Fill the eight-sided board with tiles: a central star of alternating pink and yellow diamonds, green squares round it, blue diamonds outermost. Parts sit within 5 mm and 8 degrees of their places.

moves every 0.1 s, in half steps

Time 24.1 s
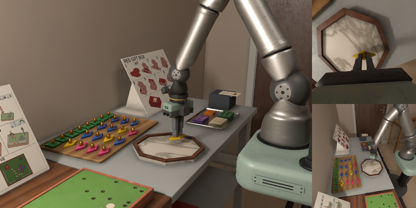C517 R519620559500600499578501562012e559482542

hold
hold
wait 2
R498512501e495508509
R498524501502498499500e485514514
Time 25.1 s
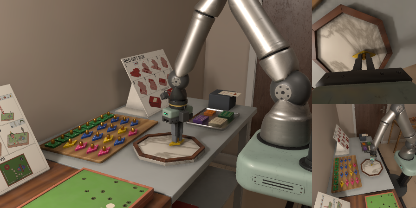C517 R519626559500600500578500563012e555485545

R500506500
R500502500
hold
hold
R500502500500500500514
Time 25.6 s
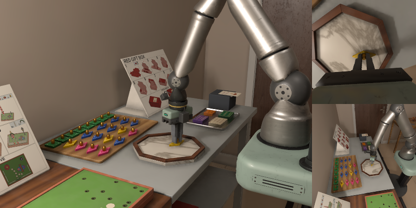C517 R519626559500600500578500563012e555486545

hold
hold
hold
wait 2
R500490500
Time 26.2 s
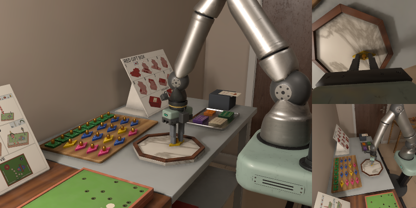C517 R519626559500600500578500563026e555486545

R500482500
R500478500
R498478501
R492474506500496500500
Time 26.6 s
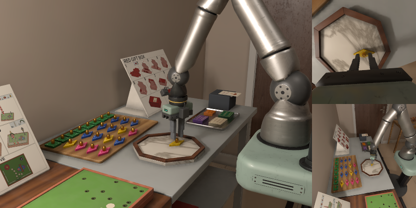C517 R519622559500600500578500563026e558483544

R480470513500490500500
R462480527500484500500
R445494537500482500500
R433502547500480500500
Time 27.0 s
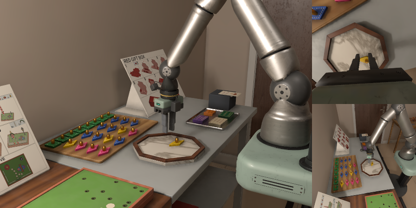C517 R509618566500600500570500572026e558484546

R426500552500480500500
R424500552500480500500
R424500552500480500500
R425500553501480502500
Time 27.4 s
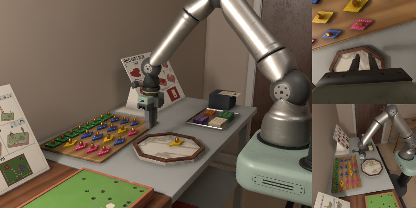C517 R492618577501600500557500582026e551493554

R426502552501480502500
R430502547500482500500
R439502542500482500500
R456512532501484502500
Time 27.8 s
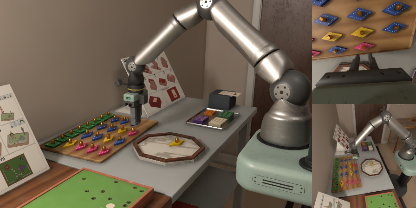C517 R478619587501600500545500589026e544503560

R473524518501488502500
R488518507
R496506501500498500500
R500500500
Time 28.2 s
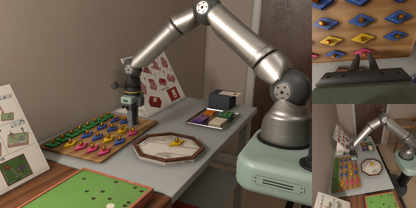C517 R476622589501600500541500591026e542507562

hold
hold
R500516500
R500534500
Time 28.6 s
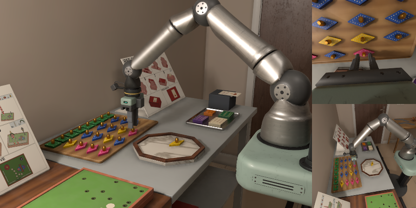C517 R476624589501600500542500591026e541508562

R500532500
R500518500
R500508500
R500504500
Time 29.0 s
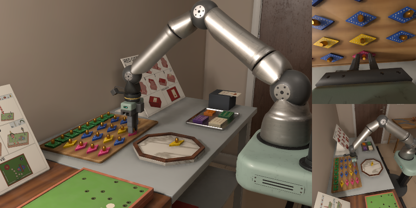C517 R476628589500600500542500591026e540511563

hold
R500500500500500500474
hold
hold
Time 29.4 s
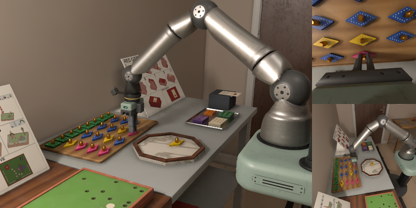C517 R476628589500600500542500591012e540511563

hold
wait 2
R500488500
R502474499500498500500
R509464493500496500500e522476498
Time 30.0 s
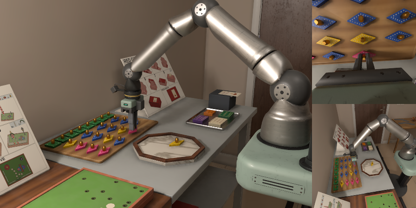C517 R476624589500600500541500591012e541509563

R521462484500492500500
R538464473500488500500
R555470460500486500500
R569482449500484500500
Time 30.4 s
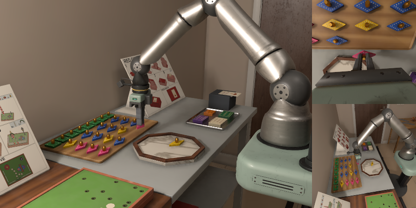C517 R486617582500600501532499595012e548500560

R577494446500484500500
R578500444499484498500
R578500444499484498500
R572500449499486498500
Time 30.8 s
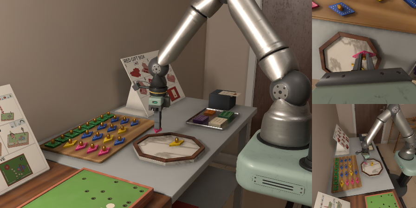C517 R503617569500600501520499598012e557489554

R561502455499486498500
R544512468500488500500
R528520481500490500500
R513516490
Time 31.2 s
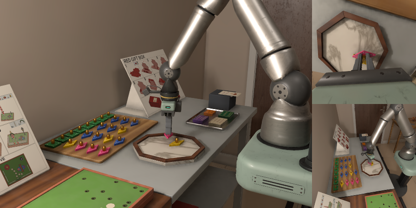C517 R511620563500600500512500599012e560486551

hold
hold
R500500500
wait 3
R500512500
R500524500
